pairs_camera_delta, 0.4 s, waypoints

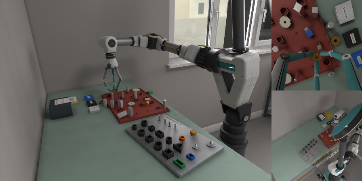R -141 -7 1169, 5 94 34, -86 -13 50, 25, tips 0 -19 199, 16 9 199, -16 9 200. Base. Camera 1301, -5 -94 -34

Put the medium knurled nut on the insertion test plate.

position x=+85 y=+12 z=-131 rotation rx=-1.4 ry=-26.5 rz=-9.5 grip=-14 thumb thumb_x=+0 thumb_y=+7 thumb_z=-2 index index_x=-11 index_y=-6 index_z=-4 middle middle_x=+11 middle_y=-6 middle_z=-3 | base forward=+0 left=+0 turn_left=+0.0
